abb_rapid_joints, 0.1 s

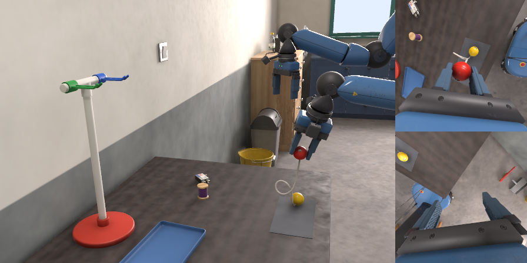R joints -1 27 85 0 -111 141, 591 -209 308, 2 1 -100, 64 -77 0, 94. L joints -4 6 93 9 -80 94, 540 148 201, 31 -17 -94, -95 -3 -31, 40. Torso joints 830. Base. Camera 592 1223 597, 23 -93 -29, -97 -23 -4
T_ROB_R: MoveAbsJ [-0.6,27.1,84.5,0.5,-110.6,140.9], vmax, fine, tool0;
T_ROB_R: g_MoveTo 94.0;
T_ROB_L: MoveAbsJ [-4.2,5.8,93.2,8.8,-80.3,94.0], vmax, fine, tool0;
T_ROB_L: g_MoveTo 39.9;
Set_torso [830.5];
Set_base [0.0,0.0,0.0];

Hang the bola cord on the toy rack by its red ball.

T_ROB_L: MoveAbsJ [-10.1,6.6,99.4,6.4,-86.2,88.3], vmax, fine, tool0;
T_ROB_L: g_MoveTo 28.0;
